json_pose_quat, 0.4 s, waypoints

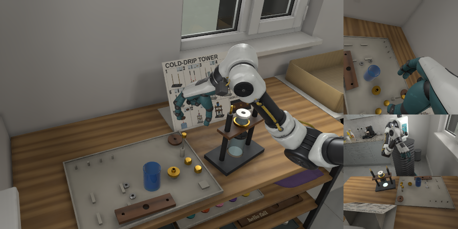R 487 -378 305, 0 0 -100, 100 -9 0, 65, tips 15 7 124, 24 87 126, 7 87 126, -10 40 66, -21 39 60. Base. Camera 350 300 825, 23 -77 -60, -95 -31 4
{"arm": {"position": [0.487, -0.378, 0.305], "rotation": [0.001, -0.739, -0.674, 0.001], "gripper": 0.065, "thumb": [0.015, 0.007, 0.124], "index": [0.024, 0.087, 0.126], "middle": [0.007, 0.087, 0.126], "ring": [-0.010, 0.040, 0.066], "little": [-0.021, 0.039, 0.060]}, "base": [0.000, 0.000, 0.000]}

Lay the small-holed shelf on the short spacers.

{"arm": {"position": [0.513, -0.341, 0.254], "rotation": [0.004, -0.793, -0.609, -0.009], "gripper": 0.058, "thumb": [0.015, 0.012, 0.124], "index": [0.024, 0.085, 0.126], "middle": [0.006, 0.084, 0.126], "ring": [-0.010, 0.040, 0.065], "little": [-0.021, 0.039, 0.059]}}
